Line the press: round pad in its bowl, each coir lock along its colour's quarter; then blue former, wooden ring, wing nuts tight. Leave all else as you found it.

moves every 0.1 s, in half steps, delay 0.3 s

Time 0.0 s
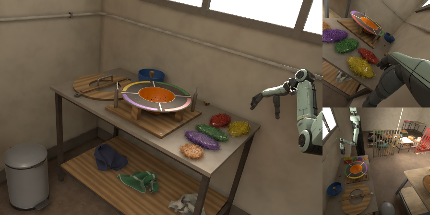C526 R657658595500600500420500560115t519487648i527625649m505626650r484626645e678646508

hold
R495480496
R487448490500502500500
R463448475500508500500
R435474454500514500500
R416494438499518502500t500502501i500499501m500499500r500499500
R412500435500518503500t500508502i500496501m500498500
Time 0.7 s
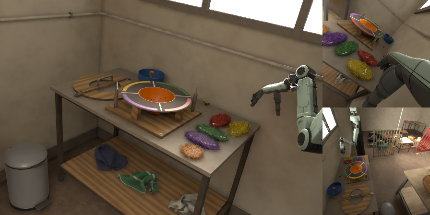C526 R654650593500600500421500561115t519487648i527625649m505626650r484626645e678645510

R416502433500518503500t500503501i500498501m500499500r500499500
R420502430499518502500t500498500i500501500
R424500431499518502500t500496499
R430500430500516503500
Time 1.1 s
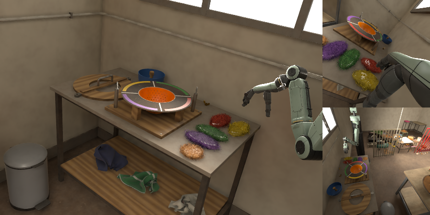C526 R636649580499600501430499571112t520492649i527620651m505625650r484625645e672648500

R436502432500514503500
R442502434500514503500i500501500
R444500434500514503500
R447500434499514502500
